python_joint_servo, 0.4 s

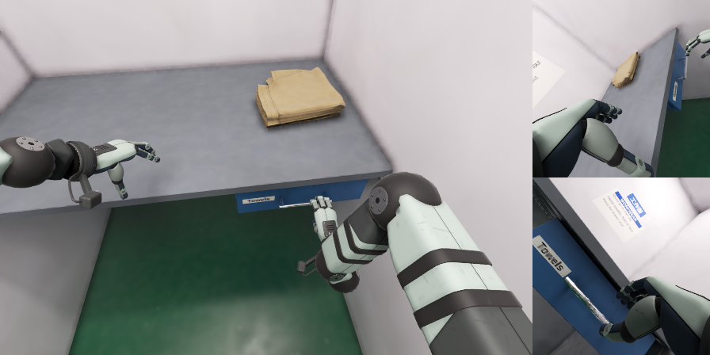R joints 95 -8 16 100 45 93 29, 554 -87 755, 75 15 -64, 62 14 77, 45, tips 12 11 105, 18 68 105, 3 68 105, -11 69 102. L joints 169 80 26 125 50 0 -69, 467 309 967, 20 -7 -98, -91 37 -21, 81, tips 13 11 103, 18 -88 105, 3 -90 106, -11 -90 102. Torso joints 644. Base. Head 6 49. Camera 132 10 1374, 66 6 -75, 10 -100 0
right.servo_j([1.652, -0.133, 0.283, 1.750, 0.785, 1.625, 0.504])
right.gripper.move(0.045)
right.move_thumb(0.012, 0.011, 0.105)
right.move_index(0.018, 0.068, 0.105)
right.move_middle(0.003, 0.068, 0.105)
right.move_ring(-0.011, 0.069, 0.102)
left.servo_j([2.957, 1.401, 0.455, 2.174, 0.878, 0.005, -1.196])
left.gripper.move(0.081)
left.move_thumb(0.013, 0.011, 0.103)
left.move_index(0.018, -0.088, 0.105)
left.move_middle(0.003, -0.090, 0.106)
left.move_ring(-0.011, -0.090, 0.102)
torso.move(0.644)
base.move(0.000, 0.000, 0.000)
head.move(0.098, 0.849)

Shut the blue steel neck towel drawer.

right.servo_j([1.738, -0.005, 0.421, 1.947, 0.828, 1.659, 0.398])
right.gripper.move(0.079)
right.move_thumb(0.012, -0.008, 0.104)
right.move_index(0.018, 0.086, 0.105)
right.move_middle(0.003, 0.087, 0.105)
right.move_ring(-0.011, 0.086, 0.102)
left.move_thumb(0.013, 0.011, 0.104)
left.move_index(0.018, -0.089, 0.105)
left.move_middle(0.003, -0.089, 0.105)
